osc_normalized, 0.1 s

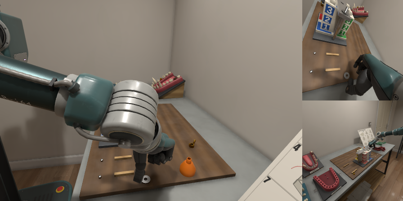R 485 -507 866, 0 1 -100, 69 73 1, 22, tips 17 21 106, 17 73 108, 6 43 74, -10 40 66, -21 39 59. Camera 378 -785 1151, 34 88 -34, 94 -35 5

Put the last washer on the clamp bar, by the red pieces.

[0.001, -0.002, -0.033, 0.000, 0.000, 0.000, 0.54, 0.000, 0.000, 0.000, 0.000, 0.000, 0.000, 0.000, 0.000, 0.000, 0.000, 0.000, 0.000, 0.000, 0.000, 0.000]
